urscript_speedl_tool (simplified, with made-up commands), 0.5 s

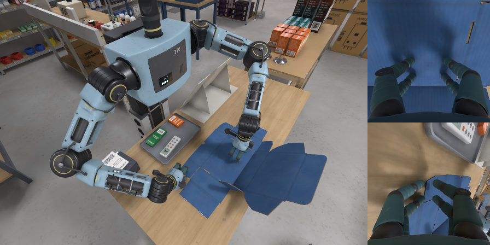R -51 744 356, 30 74 60, 33 -67 66, 14, tips 19 -15 131, 19 15 131, -19 16 131, -19 -15 131. L 227 749 458, 0 100 0, 65 0 76, 52, tips 19 34 131, 19 -34 131, -19 -34 131, -19 34 131. Base. Camera 1566, -4 74 67, 100 6 0

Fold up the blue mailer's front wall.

right: speedl(in_tool([-0.004, 0.013, 0.011, 0.00, -0.03, -0.02]), a=5)
right: rq_move(220)
right: set_thumb([0.000, 0.000, 0.000])
right: set_index([0.000, 0.000, 0.000])
right: set_middle([0.000, 0.000, 0.000])
right: set_ring([0.000, 0.000, 0.000])
left: speedl(in_tool([0.000, -0.001, 0.000, 0.00, 0.00, 0.00]), a=5)
left: rq_move(140)
left: set_thumb([0.000, 0.000, 0.000])
left: set_index([0.000, 0.000, 0.000])
left: set_middle([0.000, 0.000, 0.000])
left: set_ring([0.000, 0.000, -0.002])
set_base([0.000, 0.000, 0.000])
